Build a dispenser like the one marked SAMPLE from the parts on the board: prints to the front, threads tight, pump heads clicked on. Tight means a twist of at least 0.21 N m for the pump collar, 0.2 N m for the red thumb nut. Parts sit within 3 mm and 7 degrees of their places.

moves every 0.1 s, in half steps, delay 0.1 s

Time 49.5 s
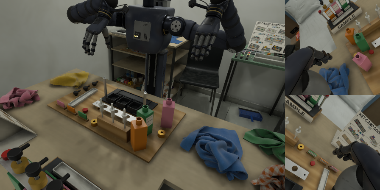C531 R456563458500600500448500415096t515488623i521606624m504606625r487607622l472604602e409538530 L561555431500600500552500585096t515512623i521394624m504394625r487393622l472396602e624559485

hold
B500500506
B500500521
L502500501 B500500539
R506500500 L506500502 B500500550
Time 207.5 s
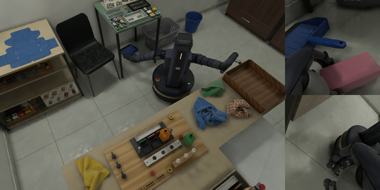C557 R744911603500600500420500440020t514529624i523565625m506564625r490540566l479539560e711846566 L474999744540591497493500400044t515484624i523425625m506425625r490459557l478459551e486922665

L498478500r500498499
L500468500
L500460500
L500462500
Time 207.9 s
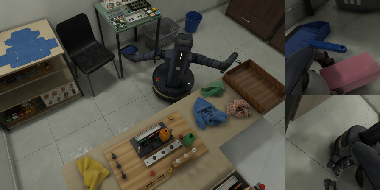C557 R744911603500600500420500440020t514529624i523565625m506564625r490540566l479539560e711846566 L474999745540591497493500400044t515484624i523425625m506425625r490458556l478459551e483919663

L502470500
L502482500
hold
hold
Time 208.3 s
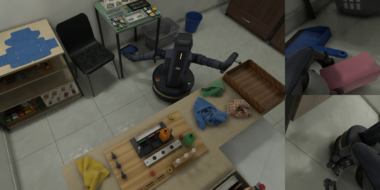C557 R744911603500600500420500440020t514529624i523565625m506564625r490540566l479539560e711846566 L474996744540592497493500400044t515484624i523425625m506425625r490457556l478459551e479914660

hold
R500498500 L500496500
R500490500e500492500 L500488500e496484503
R500480500e500480500 L498478500e498472502
R502468500e500466500 L500468500e500466502
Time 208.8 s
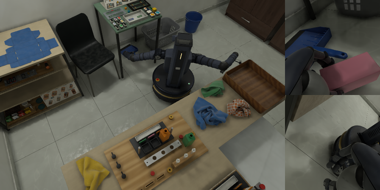C557 R744910604500600500420500440020t514529624i523565625m506564625r490540566l479539560e711846566 L474995744540591497493500400044t515484624i523425625m506425625r490457556l478459551e479912660

R500460500e500458500 L500460500e500460500
R500450500e498456500 L500450500e497450496
R500448500e498456500 L500446500e495448497
R500454500e500456500 L500452500e498454498
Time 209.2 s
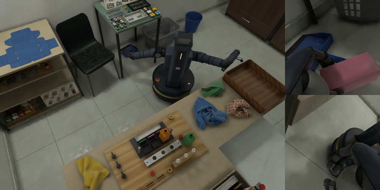C557 R744900603500600500420500440020t514529624i523565625m506564625r490540566l479539560e711837566 L474985745540591497493500400044t515484624i523425625m506425625r490457556l478459551e478904660

R500458500e500458500 L500458500e500458500
R500458500e500460500 L500460500e500460500
R500460500e500460500 L500460500e500460500
R500460500e500460500 L500458500e500460498
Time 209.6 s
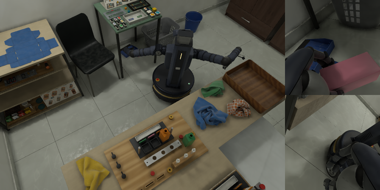C557 R744890604500600500420500440020t514529624i523565625m506564625r490540566l479539560e710828567 L474975745540591497493500400044t515484624i523425625m506425625r490457556l478459551e478894660

R500462500e500460500 L500460500e500460500
R500462500e500460500 L500462500e500462500
R500464500e500462500 L500462500e500462500
R500464500e500464500 L500462498e502464500
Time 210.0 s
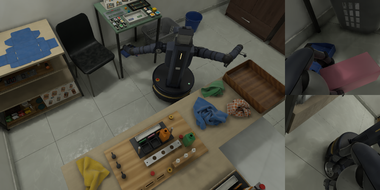C557 R744883604500600500420500440020t514529624i523565625m506564625r490540566l479539560e710820567 L474968745540592497493500400044t515484624i523425625m506425625r490457556l478459551e478885660

R500462500e500462500 L500460500e502460500
R500460500e500460500 L500460500e500460500
R500460500e500460500 L500460500e500460500
R500462498e500460500 L500462500e500460500
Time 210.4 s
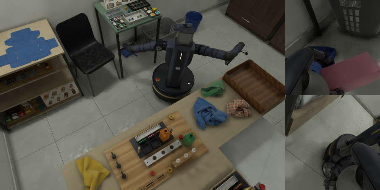C557 R744875604500600500420500440020t514529624i523565625m506564625r490540566l479539560e710812567 L474960745540591497493500400044t515484624i523425625m506425625r490457556l478459551e478877660

R500462500e500462500 L500462500e500462500
R500462500e500462500 L500462500e500462500
R500462500e500462500 L500460500e500462500
R500464500e500462500 L500462500e502464500
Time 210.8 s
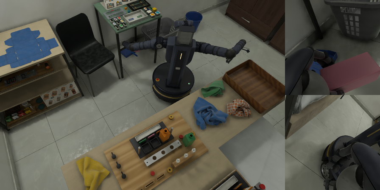C557 R744865603500600500420500440020t514529624i523565625m506564625r490540566l479539560e710803567 L474950745540591497493500400044t515484624i523425625m506425625r490457556l478459551e478869660

R500470500e502464500 L500470500e505468503
R500480500e504472499 L500480500e507478505
hold
hold
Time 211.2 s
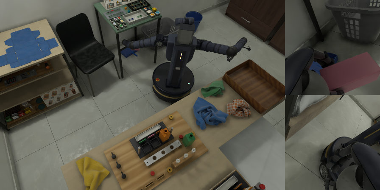C557 R744860603500600500420500440020t514529624i523565625m506564625r490540566l479539560e711796566 L474945745540591497493500400044t515484624i523425625m506425625r490457556l478459551e479862660

hold
hold
hold
L513502483503502504500
L528508466506506509500
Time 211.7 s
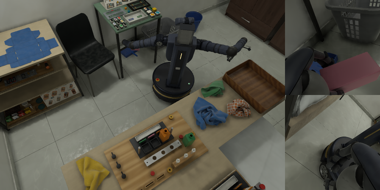C557 R744860604500600500420500440020t514529624i523565625m506564625r490540566l479539560e711796566 L474945745540591497493500400044t515484624i523425625m506425625r490457556l478459551e479862660

L546518446509510513500
L560526435511510512500e485484434
L566534430511510512500e494498430
L564536430511510512500e501508434
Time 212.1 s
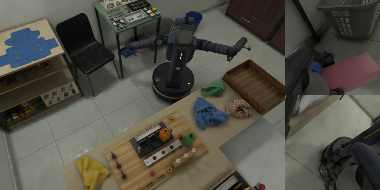C557 R744860604500600500420500440020t514529624i523565625m506564625r490540566l479539560e711796566 L483949734533595501487505401044t515484624i523425625m506425625r490457556l478459551e475858649

L564538432511510512500e508516437
L566540432510510510500e514524436
L566542434512510510500e520532437
L564542434512510510500e528538433
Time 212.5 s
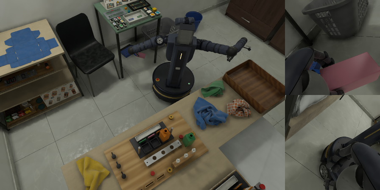C557 R744860603500600500420500440020t514529624i523565625m506564625r490540566l479539560e711796566 L496957720524597506479511403044t515484624i523425625m506425625r490457556l478459551e476861635

L564540434510508508500
L566540434510508508500
L566540432512510510500
L564538432514510509500
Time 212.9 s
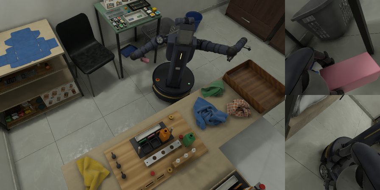C557 R744860603500600500420500440020t514529624i523565625m506564625r490540566l479539560e711796566 L508965708519598512473517405044t515484624i523425625m506425625r490457556l478459551e484869621

L557532440512510510500
L549526449510508508500
L535516462509506506500
L525510473507504503500e540514468
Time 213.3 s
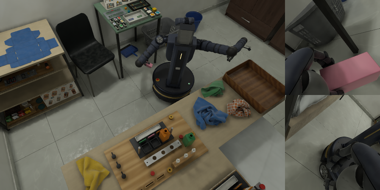C557 R744860603500600500420500440020t514529624i523565625m506564625r490540566l479539560e711796566 L522973694512597521464524410044t515484624i523425625m506425625r490457556l478459551e499879605

L514504487e514504489
L503502495500502500500
hold
hold
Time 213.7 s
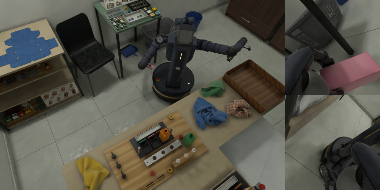C557 R744860603500600500420500440020t514529624i523565625m506564625r490540566l479539560e711796566 L525974690511597524462526411044t515484624i523425625m506425625r490457556l478459551e504881600

hold
R500496500 L500496500
R500490500e500490500 L500490500e500490500
R500482500e500480500 L500484500e502484500
R500478500e500474500 L500478502e502478502
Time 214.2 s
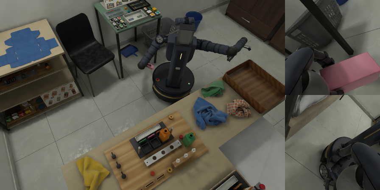C557 R744859603500600500420500440020t514529624i523565625m506564625r490540566l479539560e711795566 L525973690511597523461526411044t515484624i523425625m506425625r490457556l478459551e504880600

R500472500e500470500 L500472502e500472500
R500464500e500464500 L500464500t505460487m499520494e500464500
R500458500e500460500 L500458498e500458498
R500454500e500458500 L500452500e496452499
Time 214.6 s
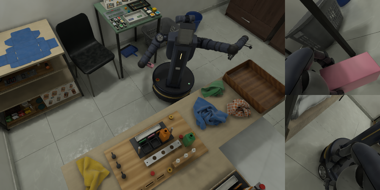C557 R744854603500600500420500440020t514529624i523565625m506564625r490540566l479539560e711789567 L525968690511597523461526411044t515484624i523425625m506425625r490457556l478459551e504874600

R500448500e498456500 L500448500e492448500
R500450500e498454500 L500450500e494452499
R500454500e500456500 L500454500e498456498
R500460500e500460500 L500458500e500458500
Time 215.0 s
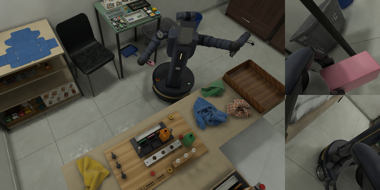C557 R744843603500600500420500440020t514529624i523565625m506564625r490540566l479539560e710779566 L525958690511597523461526411044t517484625i523425625m506426625r490457556l478459551e503864600

R500460500e500460500 L500458500e500458500
R500460500e500458500 L500458500t502460486e500460500
R500460500e500460500 L500460500e502460500
R500460500e500460500 L500460500e502460500
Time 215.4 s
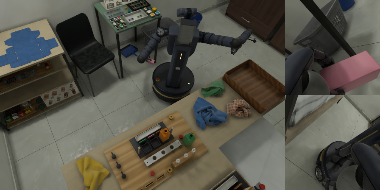C557 R744835603500600500420500440020t514529624i523565625m506564625r490540566l479539560e710770566 L525949690511597523461526411044t517484625i523425625m506426625r490457556l478459551e503855600

R500460500e500460500 L500460500e502460500
R500458500e500458500 L500458500e498458500
R500458500e500458500 L500458500e498458500
R500460500e500458500 L500460500e500460500
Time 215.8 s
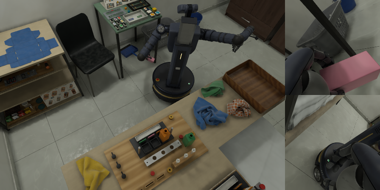C557 R744825603500600500420500440020t514529624i523565625m506564625r490540566l479539560e710762566 L525939690511597523462526411044t517484624i523425625m506426625r490457556l478459551e503846600

R500460500e500460500 L500460500e502460500
R500460500e500460500 L500460500t501460487e502460500
R500460500e500460500 L500460502e500460500
R500460500e500460500 L500460500e500460500
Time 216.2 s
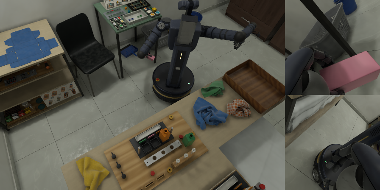C557 R744816603500600500420500440020t514529624i523565625m506564625r490540566l479539560e710753566 L525930690511597523462526411044t516484624i523425625m506426625r490457556l478459551e503837600

R500460500e500460500 L500458500e500458500
R500456500e500458500 L500456500e498456500
R500458500e500458500 L500456500e498456500
R500458500e500458500 L500458500e500458500
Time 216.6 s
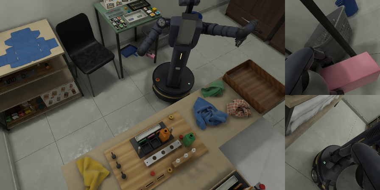C557 R744808603500600500420500440020t514529624i523565625m506564625r490540566l479539560e710744566 L525922690511597523462526411044t515484624i523425625m506425625r490457556l478459551e503829600

R500460500e500458500 L500460500e502460500
R500458500e500458500 L500458500e500458500
R500458500e500458500 L500458500e500458500
R500460500e500458500 L500460500e502458500
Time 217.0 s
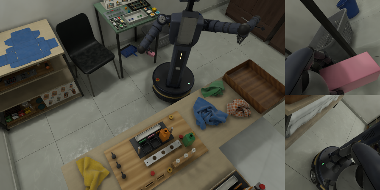C557 R744799603500600500420500440020t514529624i523565625m506564625r490540566l479539560e710735566 L525914690511597523462526411044t515484624i523425625m506425625r490457556l478459551e503820600

R500458500e500458500 L500458500e502458500
R500456500e500458500 L500456500e500456498
R500456500e500458500 L500456500e498456498
R500460500e500458500 L500460500e500458500
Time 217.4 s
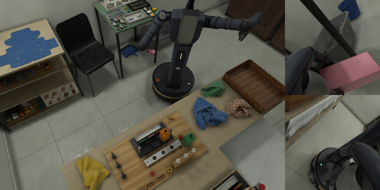C557 R744790603500600500420500440020t514529624i523565625m506564625r490540566l479539560e711726566 L525905690511597523462526411044t515484624i523425625m506425625r490457556l478459551e503811600

R500458500e500458500 L500458500e500456500
R500456500e500456500 L500454500e500456498
R500458500e500458500 L500456500e500458498
R500460500e500460500 L500460500e500458500
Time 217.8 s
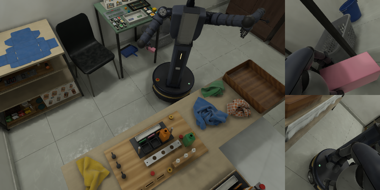C557 R744780603500600500420500440020t514529624i523565625m506564625r490540566l479539560e711717566 L525894690511597523461526411044t515484624i523425625m506425625r490457556l478459551e503801600

R500460500e500460500 L500460500e502460500
R500458500e500458500 L500458500e500458500
R500458500e500458500 L500458500e500458500
R500458500e500458500 L500458500e500456500
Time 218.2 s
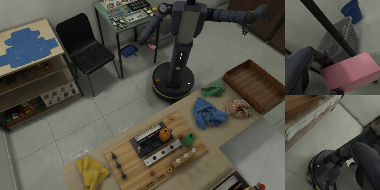C557 R744773603500600500420500440020t514529624i523565625m506564625r490540566l479539560e711708566 L525887690511597523462526411044t515484624i523425625m506425625r490457556l478459551e503793600

R500462500e500458500 L500460500e502460500
R500466500e502460500 L500466500e506464501
R500472500e502466500 L500472500e509470502
R500478500e502474500 L500478500e504478501
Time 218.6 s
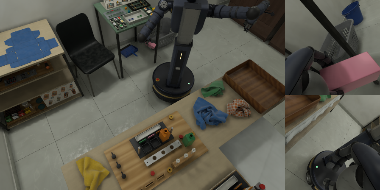C557 R744763603500600500420500440020t514529624i523565625m506564625r490540566l479539560e711699566 L525877690511597523461526411044t515484624i523425625m506425625r490457556l478459551e504784600

R500486500e500486500 L500486500e500486500
Re500494500
hold
hold
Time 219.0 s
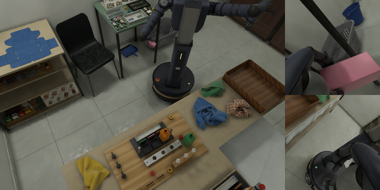C557 R744760603500600500420500440020t514529624i523565625m506564625r490540566l479539560e711696566 L525874690511597523462526411044t515484624i523425625m506425625r490457556l478459551e504781600

L500498500
B498500496
B493500487
R500498498 B487500474
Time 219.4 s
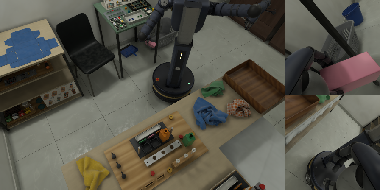C557 R744760602500600500419500441020t514529624i523565625m506564625r490540566l479539560e711696566 L526874690511597523461526412044t515484624i523425625m506425625r490457556l478459551e504781600

R499498494 B481501462
R498498492 B475501451
L500498500 B470502442
B467502434
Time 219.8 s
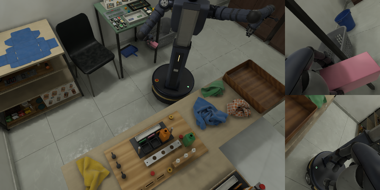C557 R741760581500600500414500449020t514529624i523565625m506564625r490540566l479539560e703696548 L532874691513597522452526416044t515484624i523425625m506425625r490457556l478459551e502781603

R499500496 B464503428
L502500500 B461503424
B459503422
B459503422
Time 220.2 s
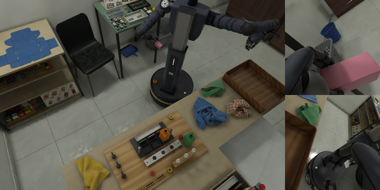C557 R727760539500600500405500468020t514529624i523565625m506564625r490540566l479539560e683696514 L546874690517597519436526428044t515484624i523425625m506425625r490457556l478459551e497781611

B460503423
R498498502 B462503426
B464503432
B468502439
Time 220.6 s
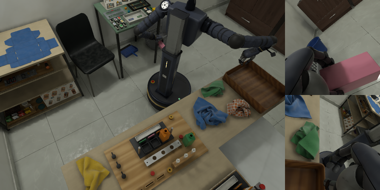C557 R697760492500600501400500493020t514529624i523565625m506564625r490540566l479539560e653696482 L561874684522597514420526446044t515484624i523425625m506425625r490457556l478459551e495781619

B473502448
L498500502 B478501458
B483501468
R503500504 L498500500 B489501480
